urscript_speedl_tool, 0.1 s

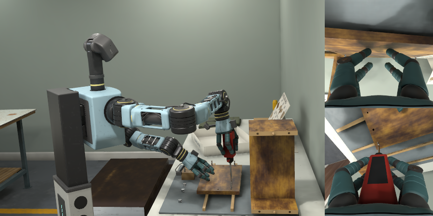R 245 559 1822, 17 98 -9, 49 -1 87, 35, tips 19 -26 129, 19 25 129, -19 25 130, -19 -24 130. L 166 704 1956, 79 62 -6, 7 0 100, 31, tips 19 23 131, 19 -24 131, -19 -22 131, -19 22 131. Base. Camera 770, -1 20 98, 100 6 0

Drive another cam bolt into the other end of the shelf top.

speedl(in_tool([0.000, 0.000, 0.000, 0.00, 0.00, 0.00]), a=5) # right
rq_move(210) # right
set_thumb([0.000, 0.000, 0.000]) # right
set_index([0.000, 0.000, 0.000]) # right
set_middle([0.000, 0.000, 0.000]) # right
set_ring([0.000, 0.000, 0.000]) # right
speedl(in_tool([0.000, 0.000, 0.000, 0.00, 0.00, 0.00]), a=5) # left
rq_move(177) # left
set_thumb([0.000, 0.000, 0.000]) # left
set_index([0.000, 0.000, 0.000]) # left
set_middle([0.000, 0.000, 0.000]) # left
set_ring([0.000, 0.000, 0.000]) # left
set_base([0.000, 0.000, 0.00])
